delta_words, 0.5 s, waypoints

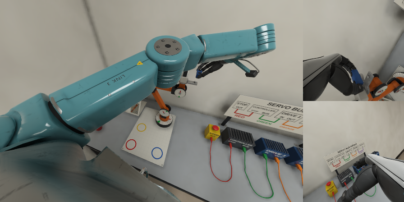R 442 413 -2, -20 49 85, 97 -4 26, 96, tips 15 -12 123, 21 106 124, 4 106 125. L 242 250 453, -54 82 20, -35 0 -94, 45, tips 14 -16 124, 21 -76 126, 4 -76 125. Base. Head 32 44. Camera 735, 0 70 71, 100 0 0

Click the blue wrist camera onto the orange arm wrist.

R right 0 L left 3 down 15 away 3 tipaway 1 close 15t503460487i499526493m501515496 B500500500
